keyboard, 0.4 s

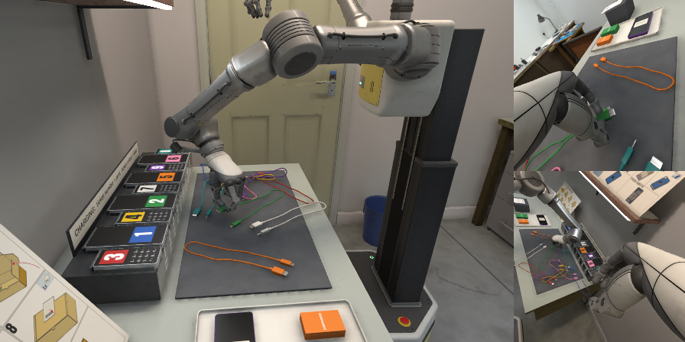R 22 -31 1285, 12 99 -12, -71 0 -70, 23, tips 15 31 134, 25 70 135, 6 71 135, -11 71 131. L -81 445 738, 0 100 -9, -74 6 67, 2, tips 18 -38 122, 20 -63 123, 7 -48 67, -11 -47 60. Base. Camera 487, 0 41 91, 100 0 0

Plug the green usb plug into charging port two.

L> a15 r65 s48 i1 e15 j1 x2
